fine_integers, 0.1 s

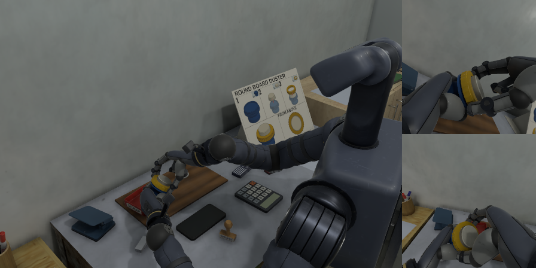R 538 33 970, 32 42 -85, 91 -38 15, 61, tips 14 9 125, 24 85 125, 6 85 125, -10 43 56, -22 42 51. L 551 1 925, 7 -98 -21, -98 -3 -18, 0, tips 16 -47 120, 23 -55 122, 5 -41 117, -10 -44 56, -22 -42 51. Camera -24 788 1678, 43 -75 -50, -86 -51 1
53821,3286,97046,-23539,-16376,-7754,6057,1447,947,12453,2416,8459,12548,642,8549,12500,-1011,4341,5565,-2203,4181,5070,55143,98,92544,13159,-14832,12674,0,1600,-4674,12014,2348,-5541,12165,499,-4072,11675,-996,-4364,5553,-2177,-4158,5058

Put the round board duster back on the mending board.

53923,3325,97033,-23418,-16877,-7753,5247,1447,847,12453,2416,8559,12548,642,8649,12500,-1023,4368,5550,-2164,4181,5065,55114,188,92525,13082,-14872,12618,0,1504,-6699,11030,2154,-4596,11804,497,-3546,11319,-1021,-4304,5523,-2133,-4148,5057
